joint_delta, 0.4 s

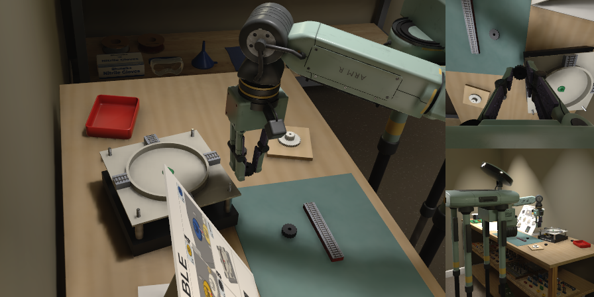R joints -81 110 73 107 66 99 -127, 634 169 137, 1 0 -100, 100 10 1, 24. Torso joints 578. Base. Camera 883 787 703, -24 -74 -63, -97 25 7

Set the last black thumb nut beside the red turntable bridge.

R470454461562512530829476 B500500500
